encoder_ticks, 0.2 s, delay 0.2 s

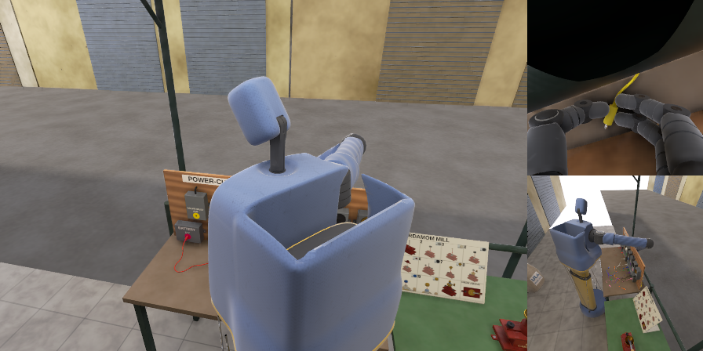R joints 81 62 -121 100 -52 -10 -71, 608 -495 6, -1 3 -100, -96 -28 0, 8, tips 0 -20 159, 15 9 160, -15 10 160. Torso joints 912. Base. Camera -523 465 1197, 71 -53 -46, -60 -80 -1
2965,2757,674,3191,1460,1938,1244,8,0,-20,159,15,9,160,-15,10,160,912,0,0,2048

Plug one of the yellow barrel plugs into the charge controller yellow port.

2964,2757,674,3190,1461,1939,1244,3,0,-17,158,15,3,160,-15,9,160,911,0,0,2048
